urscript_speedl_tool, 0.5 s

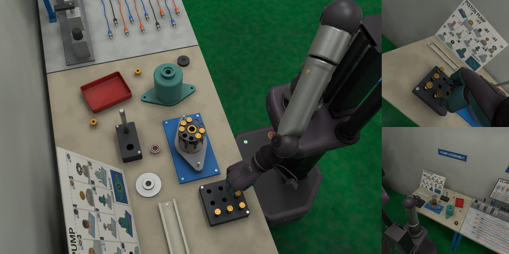R 194 1085 383, 0 100 0, -91 0 -42, 14, tips 15 26 124, 15 67 126, 6 44 74, -10 40 66, -22 39 60. Base. Camera 2022, 4 87 49, 100 -4 0

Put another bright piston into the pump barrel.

speedl(in_tool([0.001, -0.001, 0.029, 0.01, 0.01, 0.00]), a=5)
rq_move(242)
set_thumb([-0.001, 0.013, -0.001])
set_index([0.000, -0.016, 0.000])
set_middle([0.000, 0.000, 0.000])
set_ring([0.000, 0.000, 0.000])
set_little([0.000, 0.000, 0.000])
set_base([0.000, 0.000, 0.000])
